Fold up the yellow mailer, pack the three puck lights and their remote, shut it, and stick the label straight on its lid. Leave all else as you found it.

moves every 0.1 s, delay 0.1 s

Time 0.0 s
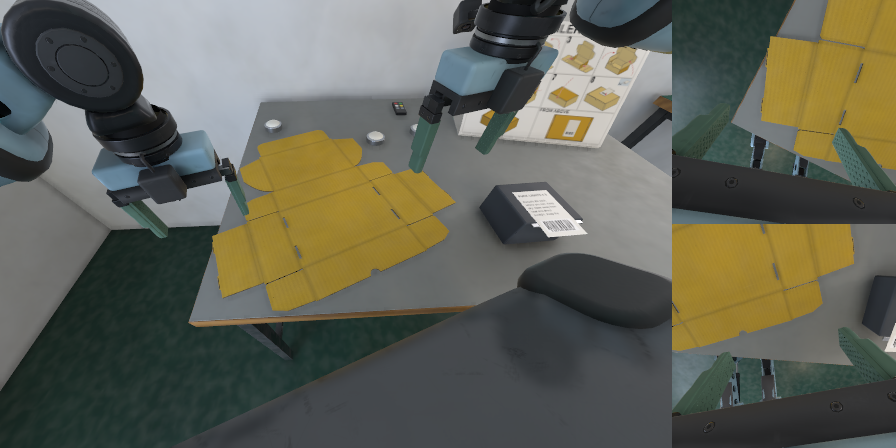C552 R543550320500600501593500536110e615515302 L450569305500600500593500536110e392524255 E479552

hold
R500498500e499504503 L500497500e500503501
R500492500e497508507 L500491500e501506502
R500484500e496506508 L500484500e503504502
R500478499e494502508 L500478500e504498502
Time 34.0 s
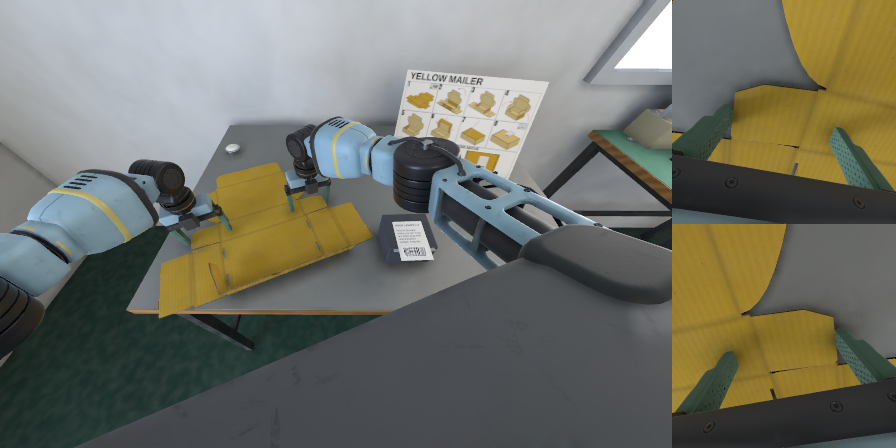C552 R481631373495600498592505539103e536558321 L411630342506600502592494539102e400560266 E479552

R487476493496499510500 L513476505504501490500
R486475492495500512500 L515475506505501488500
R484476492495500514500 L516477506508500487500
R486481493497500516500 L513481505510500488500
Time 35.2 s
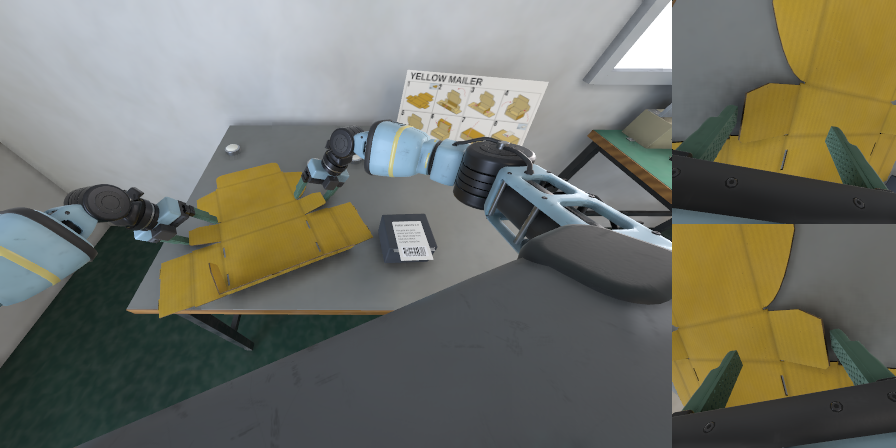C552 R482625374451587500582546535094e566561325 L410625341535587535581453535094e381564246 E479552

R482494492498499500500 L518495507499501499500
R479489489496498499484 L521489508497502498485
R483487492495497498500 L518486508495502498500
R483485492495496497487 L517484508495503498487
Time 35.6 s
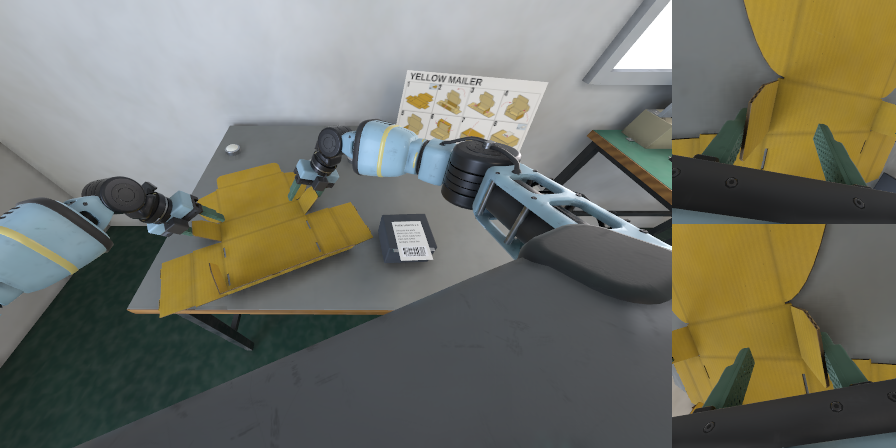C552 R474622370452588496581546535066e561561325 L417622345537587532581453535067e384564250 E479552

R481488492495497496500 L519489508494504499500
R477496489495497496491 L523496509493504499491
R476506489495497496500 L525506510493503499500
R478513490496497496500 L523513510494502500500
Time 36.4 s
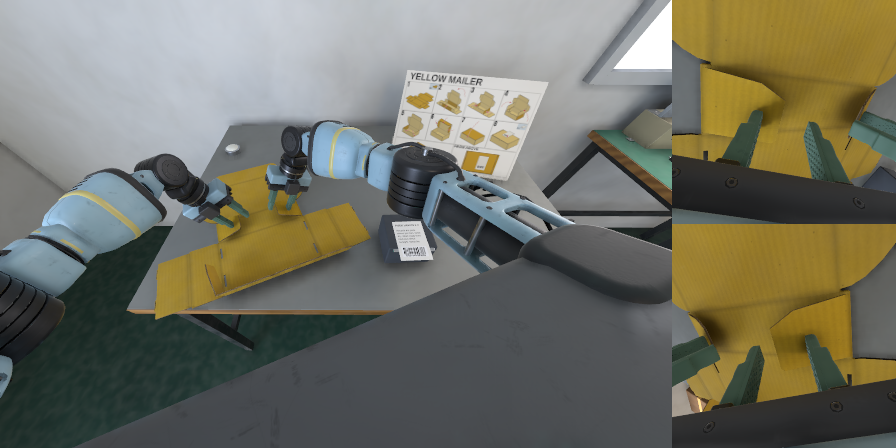C552 R459626363462591483583542536045e535561320 L433626351539591516584458535045e402563266 E479552

R501496501502500496500 L499496500499500504500
R506484503503500494525 L494484497498500507525
R511482505505500488500 L489481496495499512500
R514489506507500483495 L486489493492499516495e505479509
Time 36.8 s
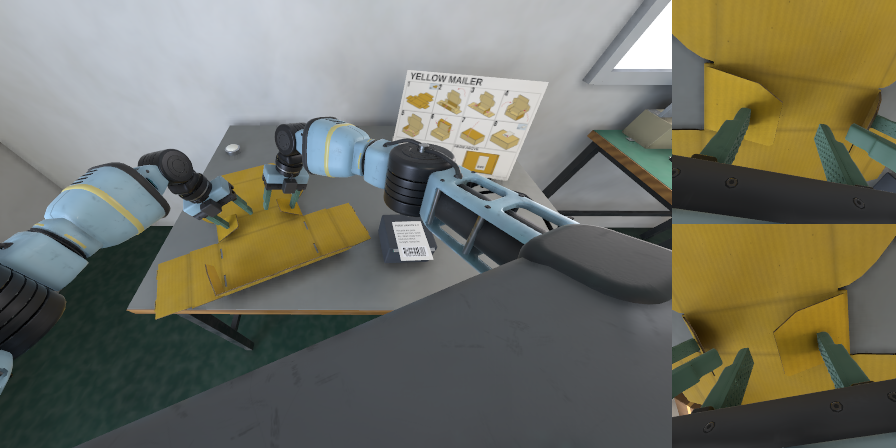C552 R460623364469594487586533538072e533559320 L432622351531594514587466536072e403562268 E479552

R519499509509500481500 L480498491492500519500
R525507512508500482476 L473506490492500518473
R527512516506500486500 L470512491490500512500
R524515519504500491480 L470515493489501506468
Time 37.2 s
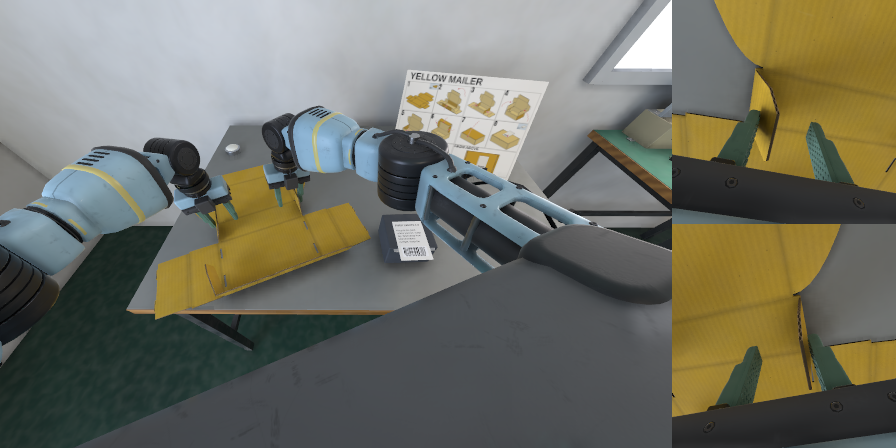C552 R469623368495600498592505540043e529554319 L422622347506600502592494539043e406555271 E479552

R515512513 L482511496489501501500
R505504504 L495504496491500498474
L502500497495500498500
hold
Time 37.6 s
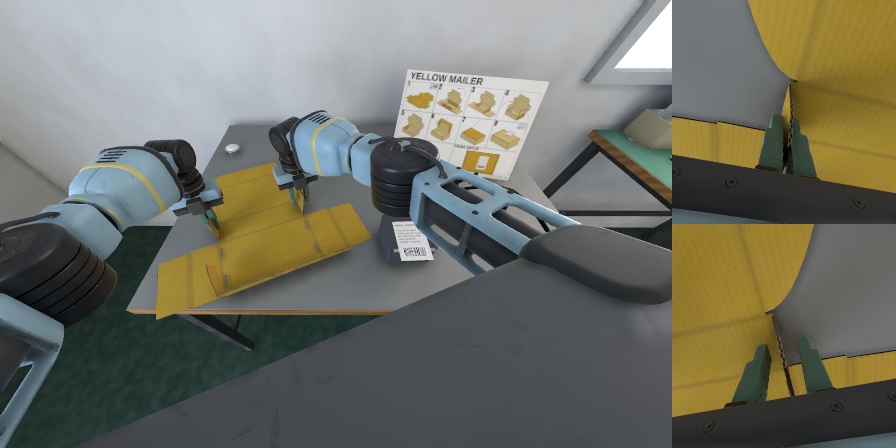C552 R474626372500600500592500540030e526556317 L416626345505599487592500539003e419557276 E479552

hold
L500500500
hold
hold
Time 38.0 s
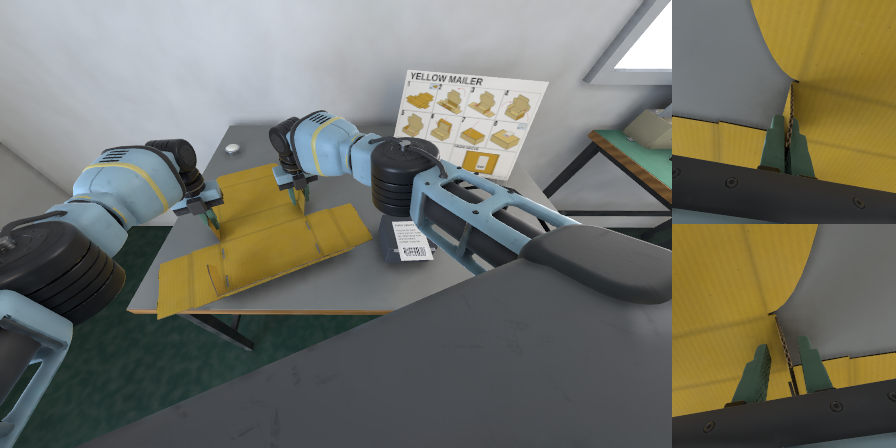C552 R474626372500600500592499540030e526556318 L416626345505599487592500539002e421557277 E479552

R501499498499500499497 L500499501503500501500
R502498497498500499497 L500498500507500503500
R501497496498500499500 L500497498509500503500
R502496493497500498500 L501497497511500504500
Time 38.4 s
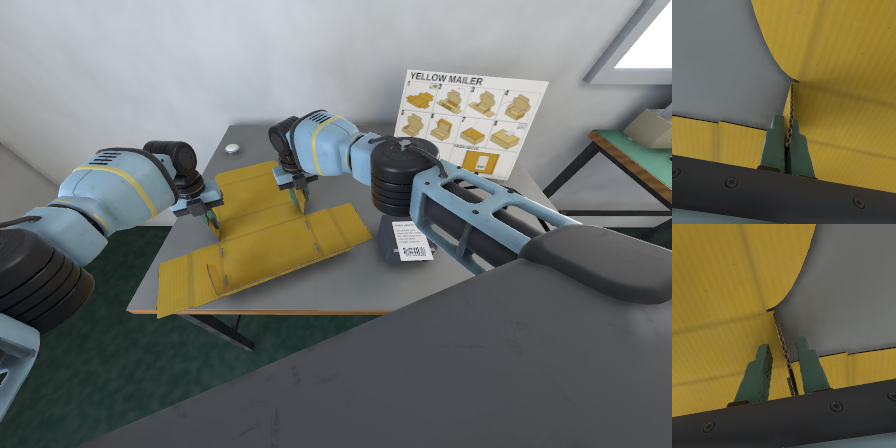C552 R475626371501600499592499540027e526556318 L416625345502600493592500539002e413556274 E479552

R504496491495500498500 L502496497514500506500e463492480
R505496490494500498500 L502496496516500507500
R506496488493500497500 L502496494518500508500
R507497485492500496500 L503497493522501510500
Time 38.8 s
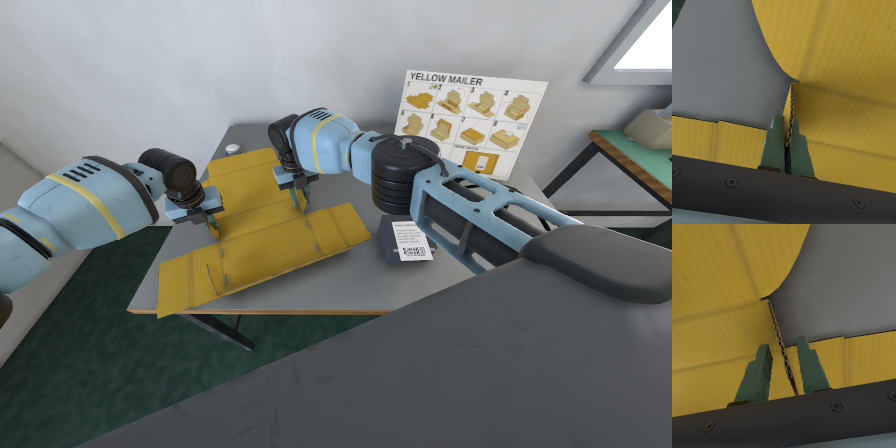C552 R476624368504600491592499540027e526555318 L417624343494599513592501540002e397554266 E479552

R507497484492500496500 L504496492525501511500
R508498482491500496500e500498500 L505496491527501511500e477496480
R508500481490500496500e498499499 L506497490528501512500e483501482
R507501485492500496473e498501499 L506498492524501510500e489508487
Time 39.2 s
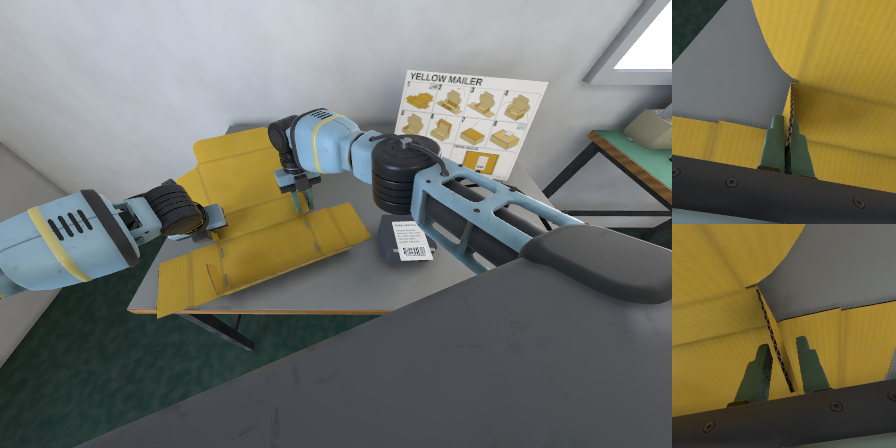C552 R480623361510597479592499540027e527555318 L418622340479585548592500540002e386552256 E479552

R503501492495500498500e499502498 L504500496513501505500
Re500501499
hold
L499500500501499501520
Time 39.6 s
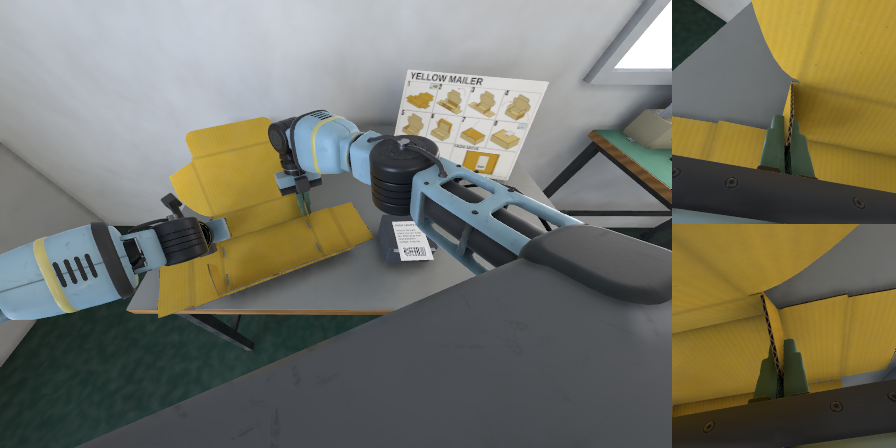C552 R481623357512595473592500540003e526555318 L420621338475575561592500538002e383554252 E479552

R501500500 L498500500
hold
R500501500
R500501501503500500500 L503492495
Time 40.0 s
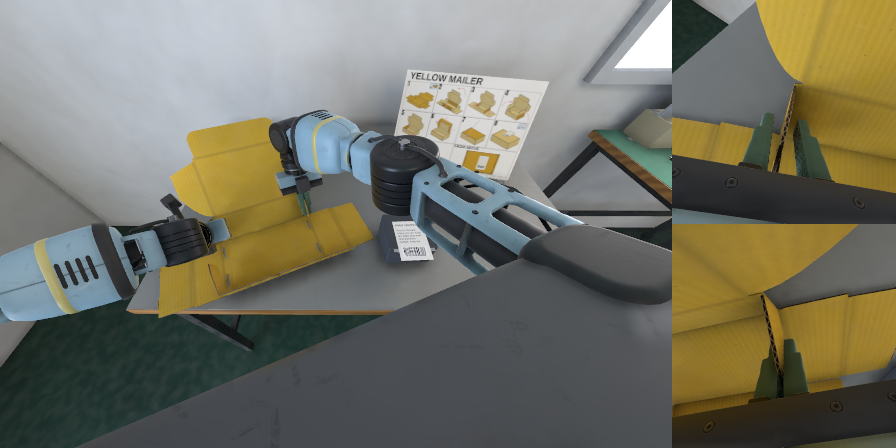C552 R481623357512595472592500540002e526555318 L419621338474574562592500539022e383554252 E479552

R500502500505500501500 L507476486
R501502499509500503500 L506467479499504501500e487480487
R502504498513500505500 L499474476497513502500e481477478
R503504497515499506500 L493484475495520503500
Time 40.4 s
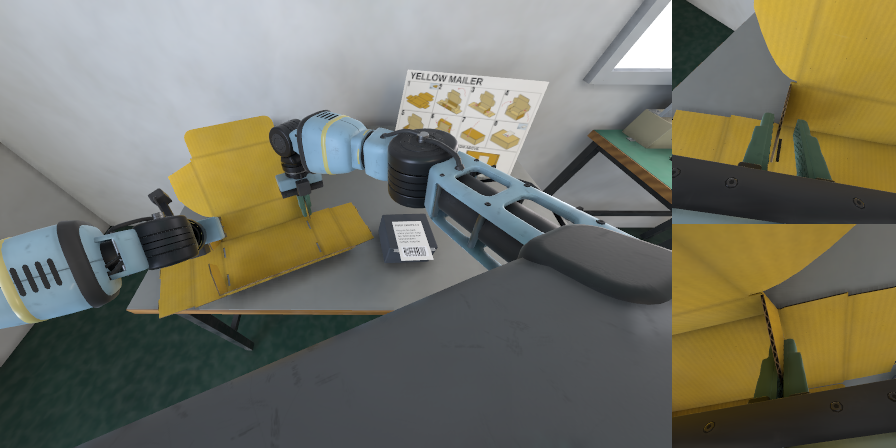C552 R481624357510598481592499539002e533555321 L421612331476575562594501535022e380550249 E479552

R502507495516499507500 L490490472493525503512
R502507495520499508500 L486492466492530504500
R502508494522500509500e535493506 L482496461491533504527e479477449
R502507495520500508500 L482500462492532504500e484477454
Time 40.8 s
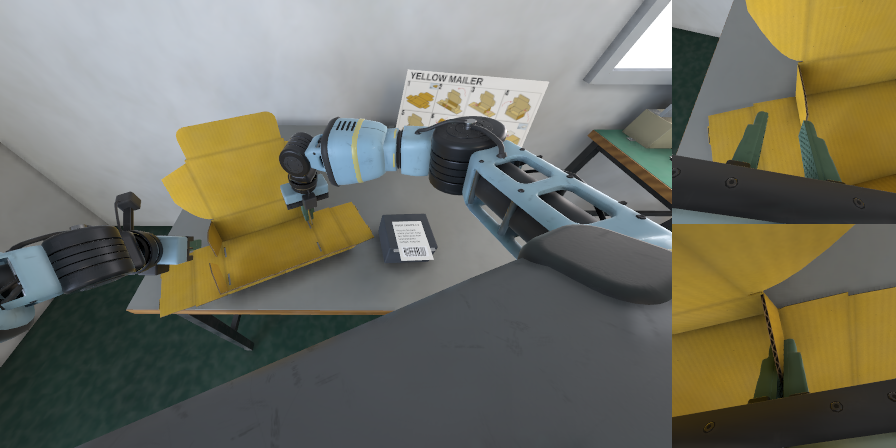C552 R482627355496599511592499539003e555552327 L415607315500581558599509489048e367539227 E479552

R501507496516499507500 L483502465492529504500
R501506497513499505500 L483506466492528504522
R500504498510500504500 L483506467493528504500
R500504499508500503500 L483508467493528504527
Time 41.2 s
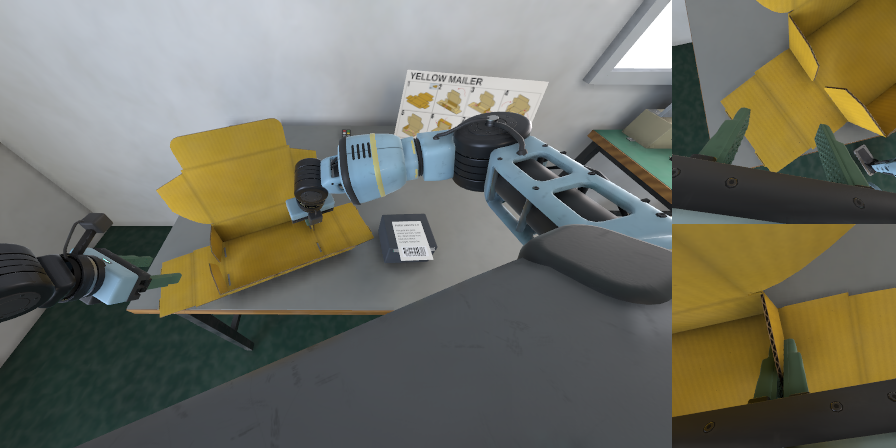C552 R483629353488595529592499540003e560552327 L408609302516586548588510453077e364535215 E479552

R500503499505499502500 L482509466493528504500
L481510465492529504500
L481511466492528504513
L482511469493526504500
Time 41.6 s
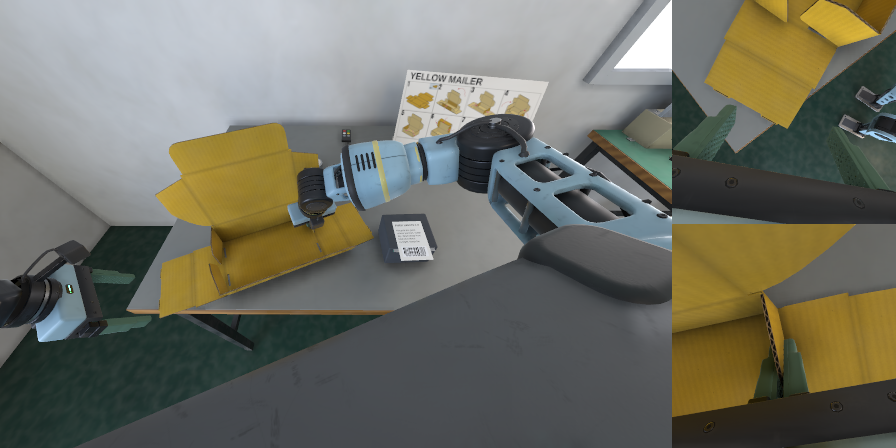C552 R483629353486593534592499540002e562552327 L400612288527592530560508421103e362536203 E479552

L487508478495520503500
L494503490
hold
hold
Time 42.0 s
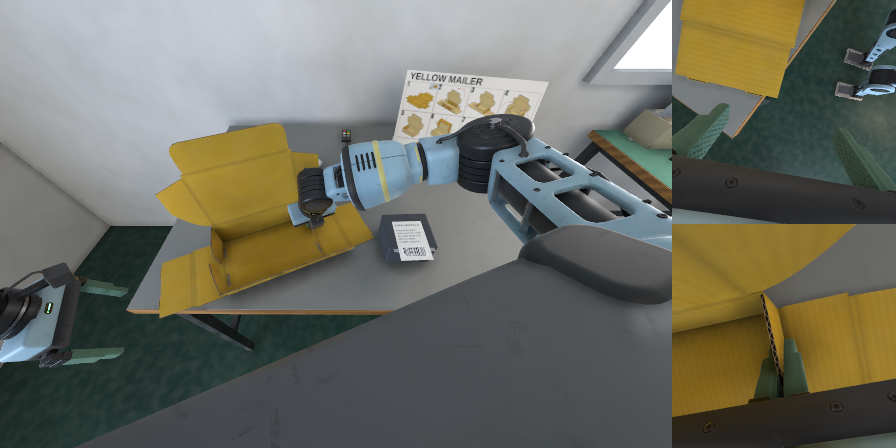C552 R483629353486593534592499540002e562552327 L396615280530594518541505409110e362537200 E479552

hold
R500501500500500501500 L500508500501500498500
R500501501500500502500 L499516500501501496500
R500501501499501504500 L499520499501501495500
R501500501498501505500 L500520500502500495500
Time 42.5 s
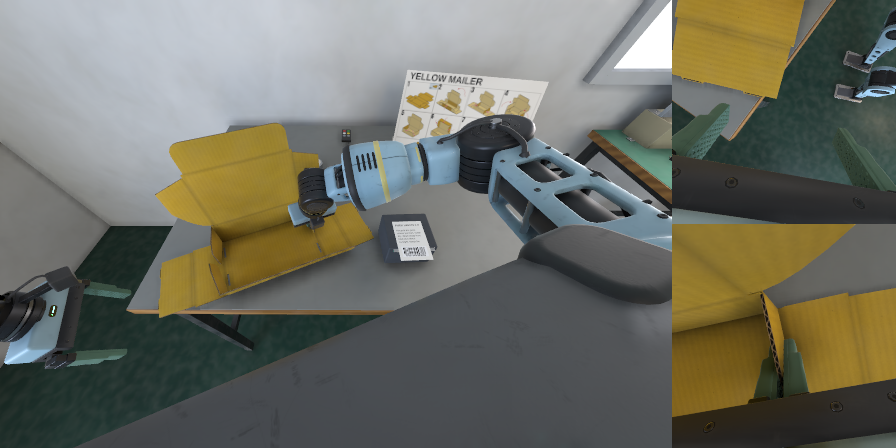C552 R483629353485593535592500540002e563553327 L396618280532593519540504409110e362538200 E479552

R501500501498500506500 L501520500502500495500
R500501501498500505500 L501519500501501495500
R500502501498500504500 L500517501501501496500
L501513502501500497500
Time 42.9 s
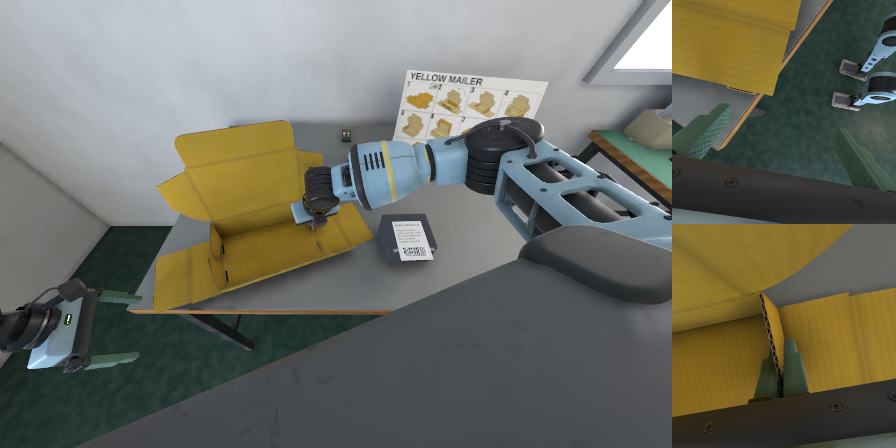C552 R483629353480592533591506540003e566553327 L396627280539590521540503408110e362542201 E479552

L509507505
L516501507
L516494507503498501500
L512487506507496503500
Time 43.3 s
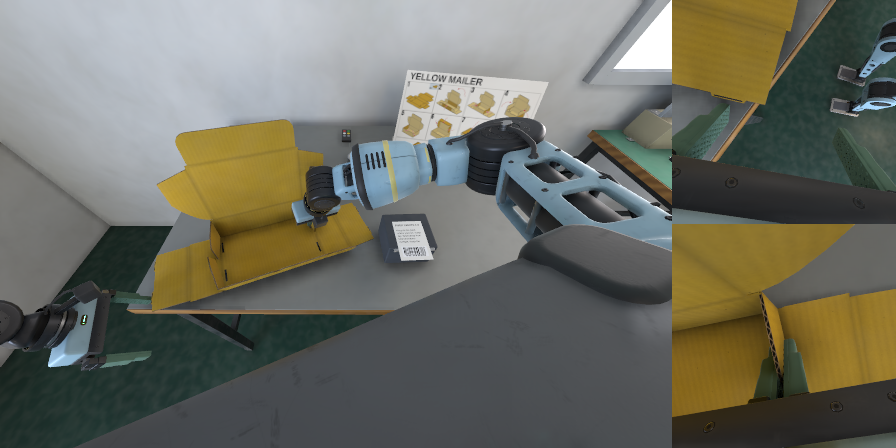C552 R483629354479592533591507540003e567553327 L400630282542588521540503408110e362544204 E479552

R499503498499500500500 L512482507510495506500
R498503498499500499500 L516478510511494509500
R498502498500500498500 L520476512510494511500
R498501499501499497500 L524476513509495513500
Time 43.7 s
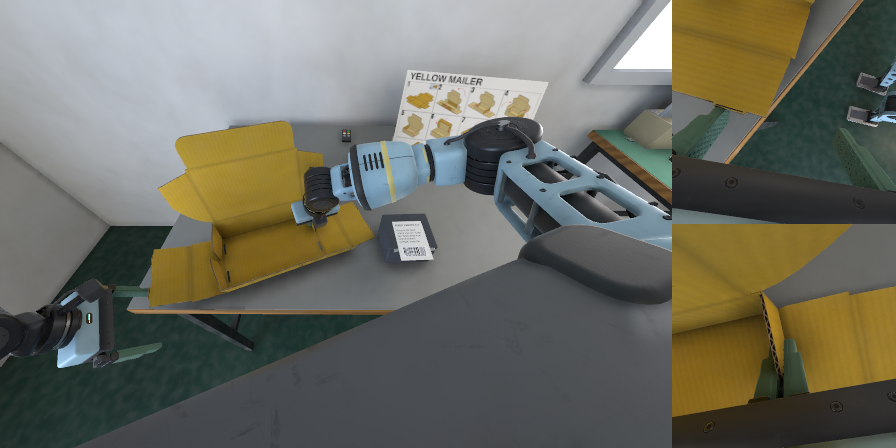C552 R483629354482592534592504539003e565553327 L405623284532588535546518413110e362542200 E479552

R498501499501499497500 L526480515507496513500
R498501499 L528484516506497512500
R498504499500499499500 L532490517505498511500
R499507500e496500500 L534494518504498510500
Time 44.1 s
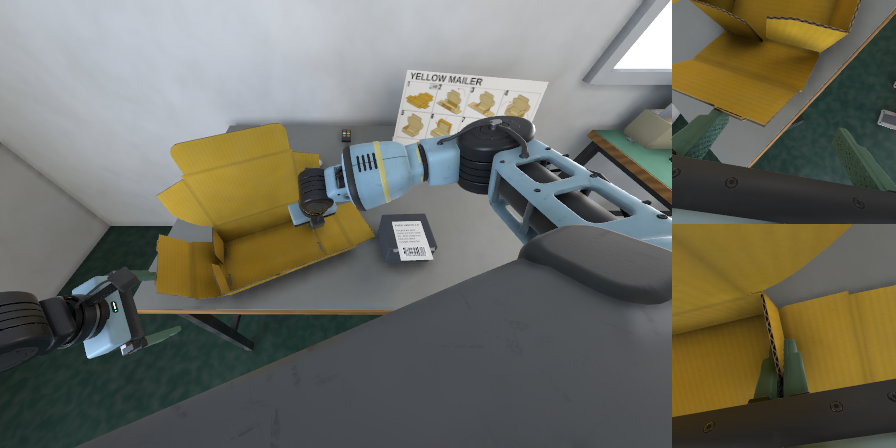C552 R483629353486593535592499539003e563553327 L415615290513588546547535419110e363540208 E479552

R499510500 L535496517503498508500
R499512499 L535500517502500506493
R500514499 L527499517501500505500
R500514499 L519498515501499505477
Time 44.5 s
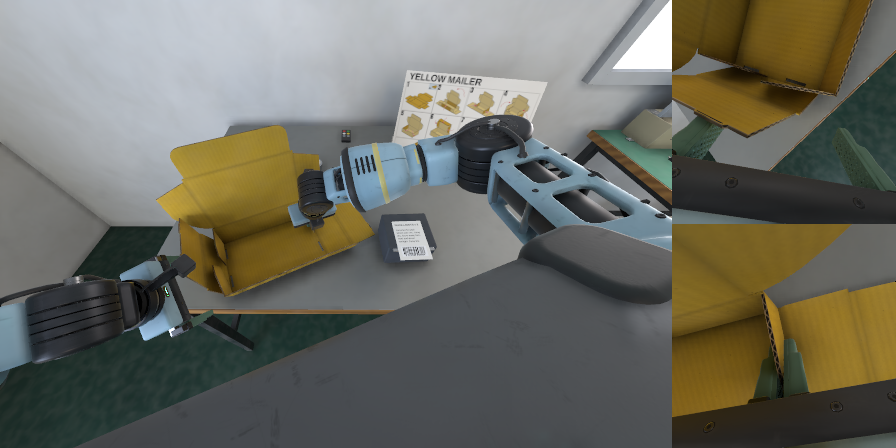C552 R482630354485592537592499539003e562553327 L430613297500586551544545423103e368541230 E479552

L510499515504498508500
R500513500498500499500 L504499517507497510476
L503498517508497509500
L503498515507498508496
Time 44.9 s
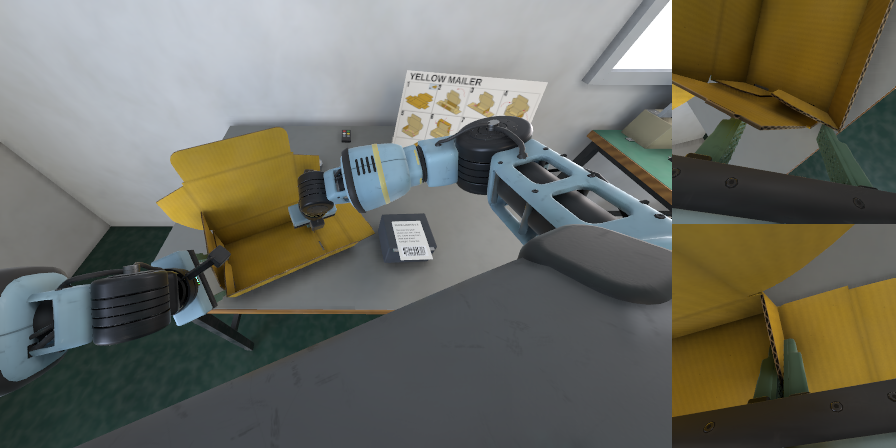C552 R483630354485592536592499539003e562553328 L435612303489583555541554427067e374543243 E479552

L505500512504501507500
L508502510501504506496
L512504511497504505500
L512507509493503504495
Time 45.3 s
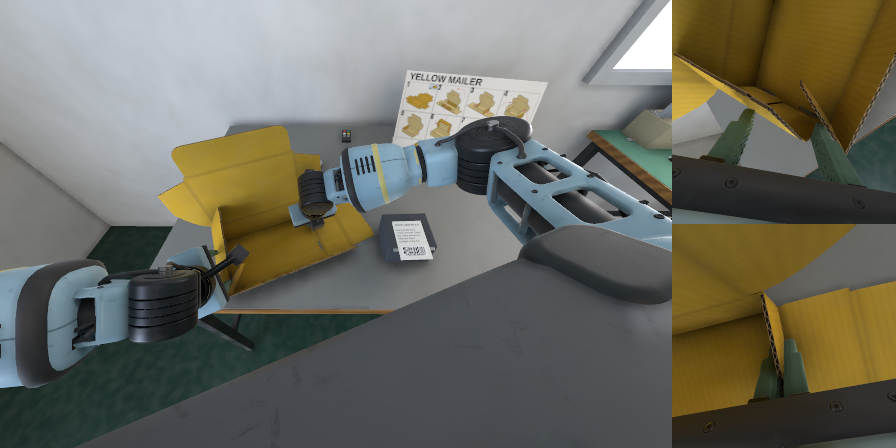C552 R483631354486592537592499538003e562553328 L438612307480578560535563430060e379544250 E479552

L511509507488504503500
L508511505484505501496e512490513
L506511503478508499500
L504510501475509497500
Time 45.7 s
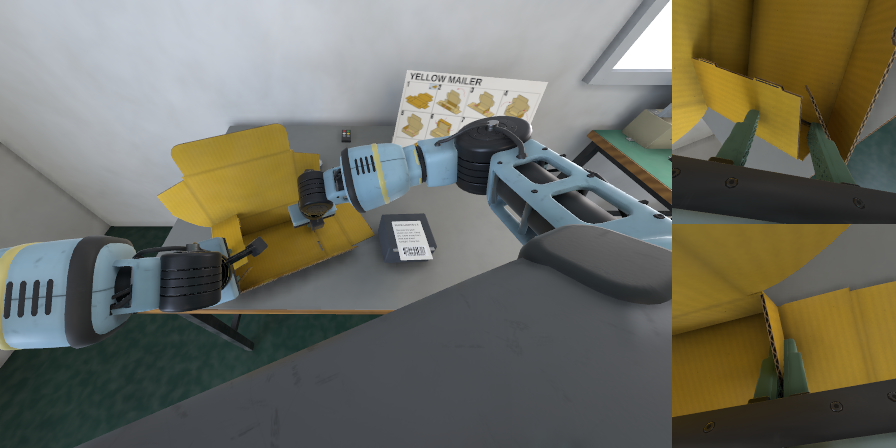C552 R483631354486592536592499539003e562553327 L442615310480587546528550418052e386540258 E479552

L502507501483506496500
hold
L499503501498501499500
hold
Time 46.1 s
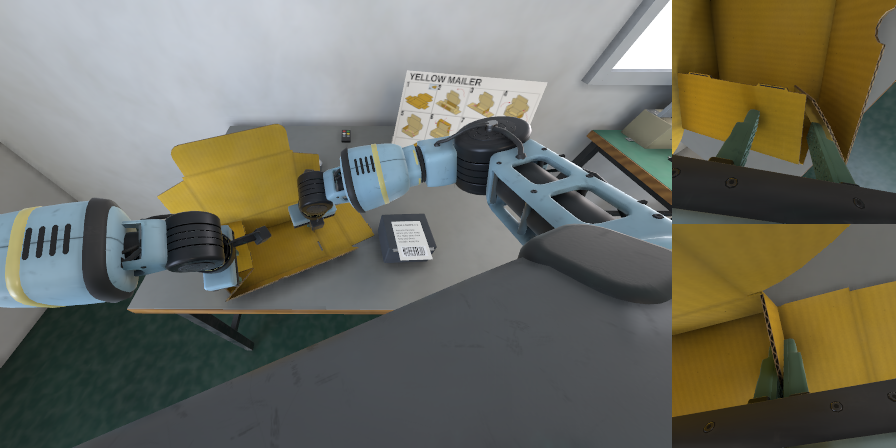C552 R483631354486592536592499539003e562553327 L443617310485594530523532408052e387539259 E479552

hold
L499496500500498497500
L498488498500496495500
L496483497497492493500
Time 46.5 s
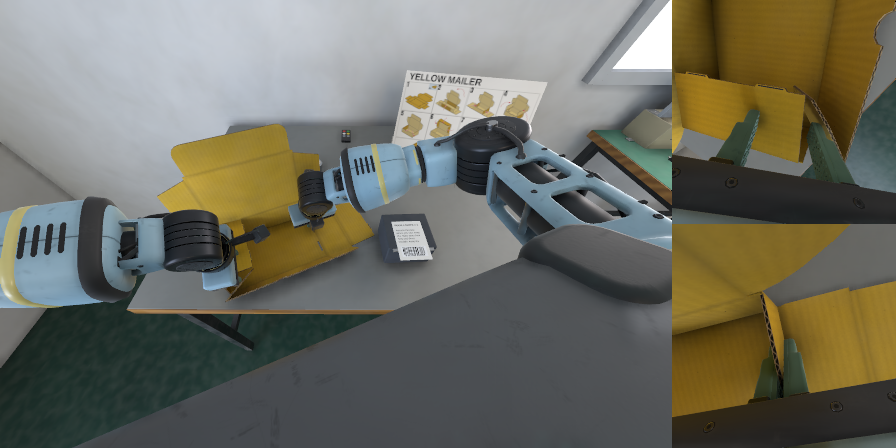C552 R483631354486592536592499539003e562553327 L443615309486595529525532409052e387539258 E479552

L495484495493489491515
L496488491495488490500
L498494487499488492537
L500500485504491495500
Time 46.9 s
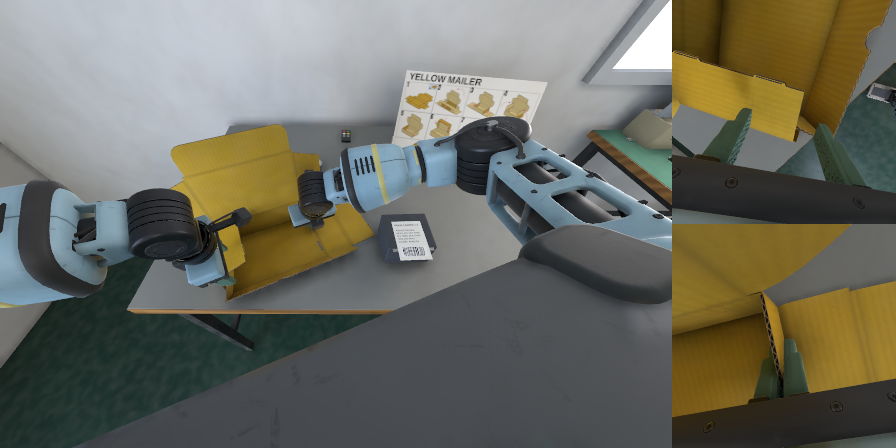C552 R483631354485592536592499539003e562553327 L442609306494597522543523412073e382537254 E479552

L501505486509495499523
L501509489513498504500e498504497
L501511494515499508504
L501511498516499509500
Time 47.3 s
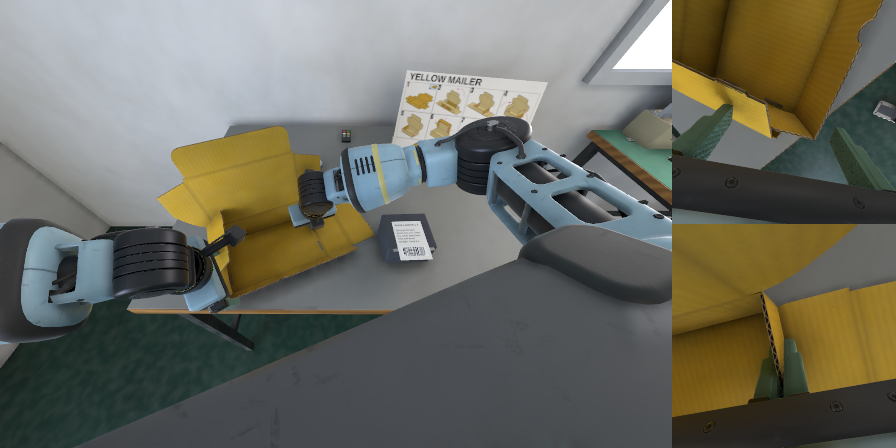C552 R483631354485592536592499539003e562553327 L442611300491593536548536420107e379539250 E479552

L501509501515500508500
L500506502509500505500
hold
hold
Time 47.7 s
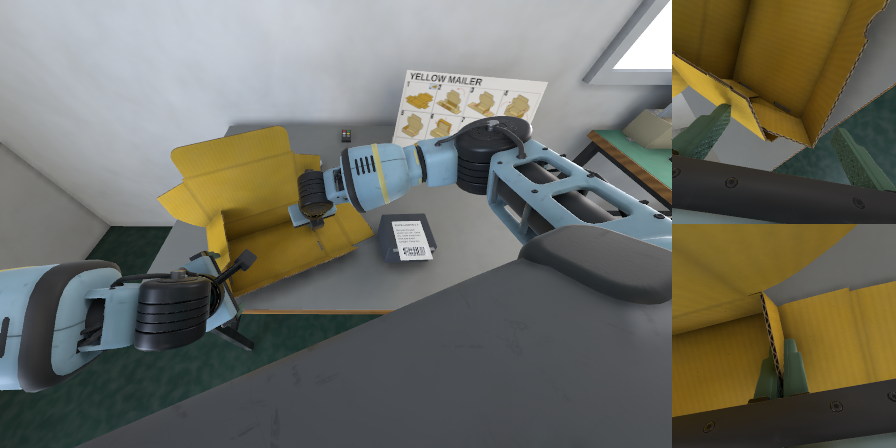C552 R483631354485592536592499539003e562553327 L443614299482583552545554429107e381543253 E479552

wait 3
L499502502
hold
L499502502
hold
hold
L497501506504501502487
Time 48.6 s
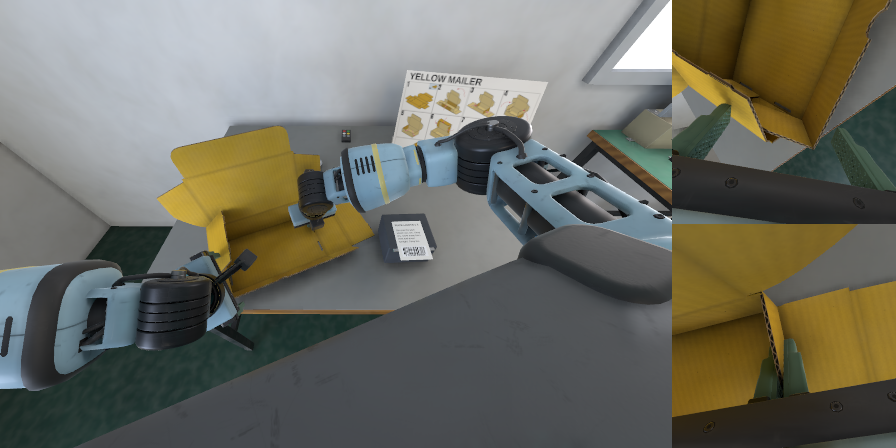C552 R483631354485592536592499539003e562553327 L442614300482584552545554429107e381543253 E479552

L494500511508501504472
L493499513508500504500
L493497514506500503481
L493497514503502502500
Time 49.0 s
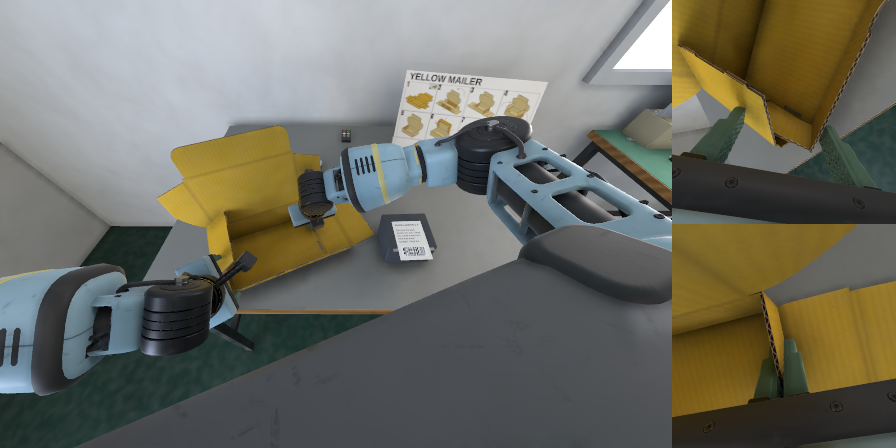C552 R483631354485592536592499539003e562553327 L441613303479578559542562433079e382545253 E479552

L494497513501503501497
L499498511498504501500
L505500509496505502497e507491508
L510503508494504503500
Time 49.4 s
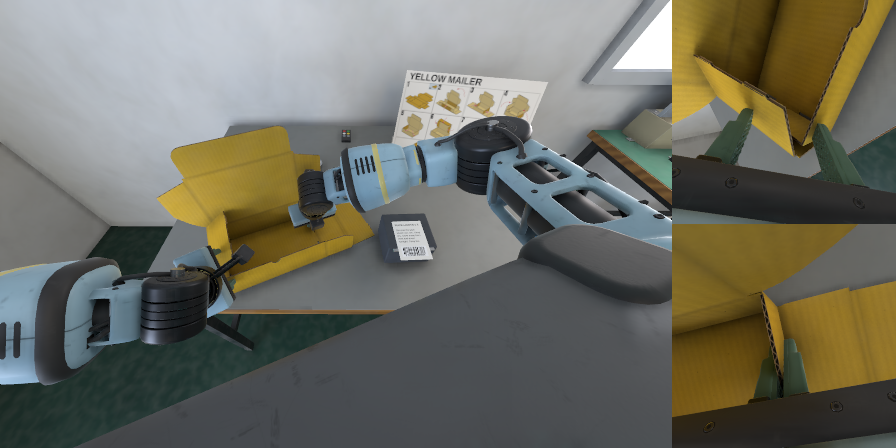C552 R483631354486592536592499539003e562553327 L439612308479577561538564433064e381543252 E479552

L511507508492502504494
L511510507489503503500
L509511507485505501495
L506512504479507499500
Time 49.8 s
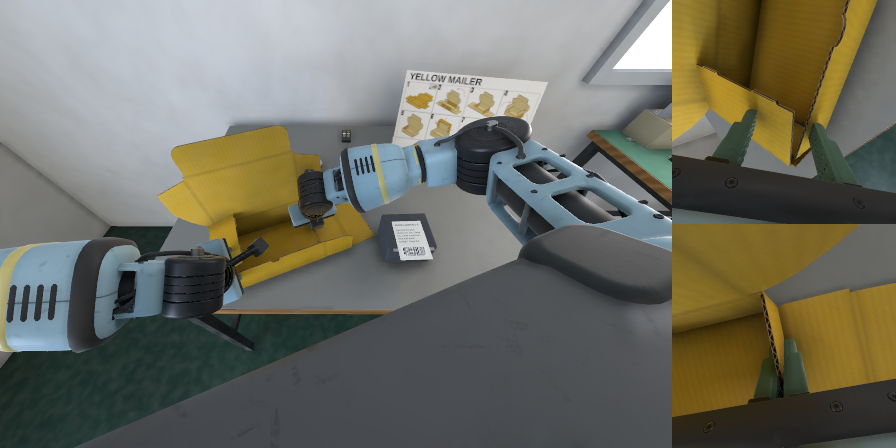C552 R483631354486592536592499538003e562553327 L443614310478582553531557424056e386540258 E479552

R499512498 L504511503476508497500
L503508502483506496500
L502504502
hold
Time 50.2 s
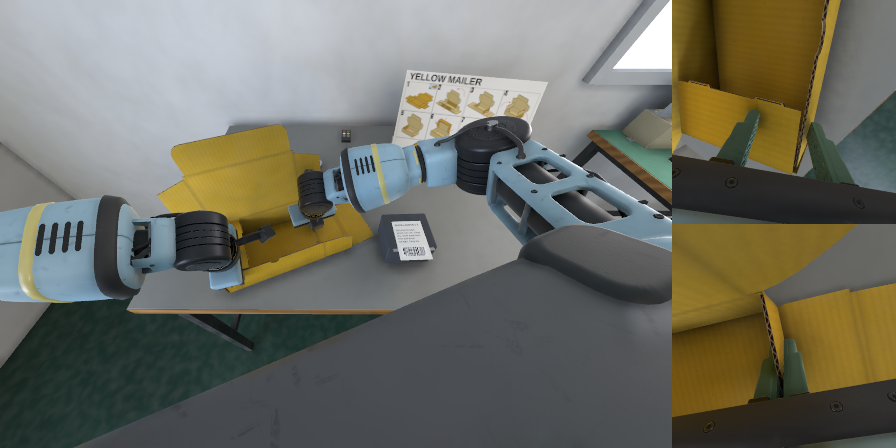C552 R483631354486592536592499538003e562553327 L445617310484594529525532409051e389538261 E479552

hold
L497508501490506502503
L493513499481513505526
L488516495480521507500
